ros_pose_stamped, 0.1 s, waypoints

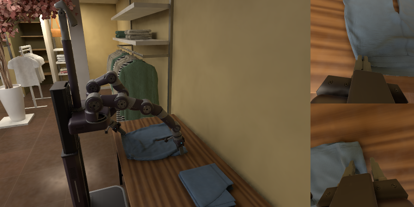R 630 -242 34, 21 -1 -98, -1 -100 0, 47. L 268 167 37, 67 -6 -74, -10 -100 0, 5. Base. Camera 84 -1291 877, 29 89 -36, 95 -32 -1
right_pose: {position: {x: 0.6296, y: -0.2416, z: 0.0343}, orientation: {x: 0.995, y: -0.005, z: 0.104, w: 0.003}}
right_gripper: {position: 0.0471}
left_pose: {position: {x: 0.2676, y: 0.1669, z: 0.0368}, orientation: {x: 0.931, y: -0.045, z: 0.362, w: 0.017}}
left_gripper: {position: 0.0054}
base: {forward: 0.0000, left: 0.0000, turn_left: 0.000}

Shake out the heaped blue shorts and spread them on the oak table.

right_pose: {position: {x: 0.6298, y: -0.2416, z: 0.0242}, orientation: {x: 0.995, y: -0.005, z: 0.104, w: 0.003}}
left_pose: {position: {x: 0.2677, y: 0.1670, z: 0.0367}, orientation: {x: 0.931, y: -0.045, z: 0.361, w: 0.017}}
left_gripper: {position: 0.0000}
base: {forward: -0.0001, left: 0.0001, turn_left: 0.000}
